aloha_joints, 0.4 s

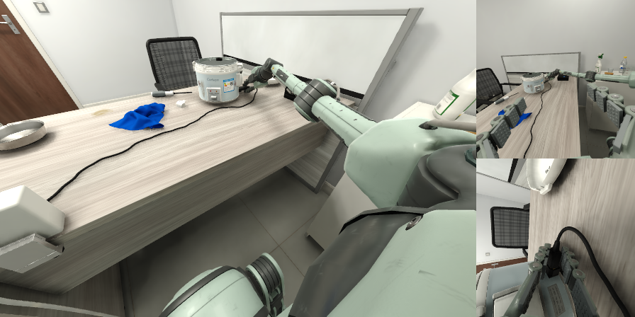R joints 76 41 -45 22 -105 40 66, 857 -602 37, 82 -9 -56, -55 11 -83, 22. L joints 46 39 -2 111 -68 74 -15, 516 124 316, 23 -97 -7, -96 -23 16, 116. Torso joints 213. Camera 137 -47 330, 61 -42 -67, -57 -82 0
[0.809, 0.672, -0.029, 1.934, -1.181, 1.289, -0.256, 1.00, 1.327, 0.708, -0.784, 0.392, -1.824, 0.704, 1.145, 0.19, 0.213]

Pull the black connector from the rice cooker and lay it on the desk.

[0.810, 0.672, -0.029, 1.934, -1.181, 1.289, -0.257, 1.00, 1.278, 0.761, -0.865, 0.559, -1.970, 0.667, 1.478, 0.00, 0.213]
